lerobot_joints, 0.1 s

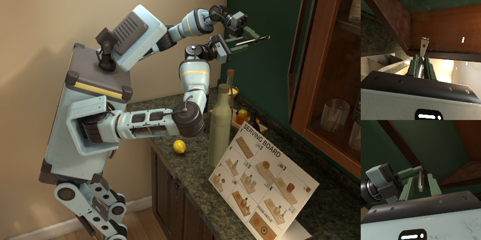R joints 122 25 -71 102 13 -71 -85, 623 -55 1414, 97 15 16, 21 -89 -40, 35. L joints 133 9 -72 46 -71 50 58, 683 -38 1424, 55 -78 -30, -8 -40 91, 15. Torso joints 454. Base. Camera 145 -1387 1891, 15 84 -52, 99 -16 2
{"right_j1.pos": 122.3, "right_j2.pos": 24.6, "right_j3.pos": -70.7, "right_j4.pos": 102.1, "right_j5.pos": 13.1, "right_j6.pos": -71.3, "right_j7.pos": -85.0, "right_grip.pos": 32, "left_j1.pos": 133.5, "left_j2.pos": 9.1, "left_j3.pos": -72.0, "left_j4.pos": 46.3, "left_j5.pos": -70.6, "left_j6.pos": 49.9, "left_j7.pos": 57.6, "left_grip.pos": 14, "t1.pos": 454.0, "forward.pos": 0.0, "left.pos": 0.0, "turn_left.pos": 0.0}

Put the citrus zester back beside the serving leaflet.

{"right_j1.pos": 123.2, "right_j2.pos": 26.8, "right_j3.pos": -70.5, "right_j4.pos": 109.4, "right_j5.pos": 14.2, "right_j6.pos": -76.7, "right_j7.pos": -83.9, "right_grip.pos": 32, "left_j1.pos": 133.8, "left_j2.pos": 9.1, "left_j3.pos": -71.9, "left_j4.pos": 46.2, "left_j5.pos": -70.6, "left_j6.pos": 50.0, "left_j7.pos": 57.7, "left_grip.pos": 0, "t1.pos": 452.8, "forward.pos": 0.2, "left.pos": 0.1, "turn_left.pos": 0.0}
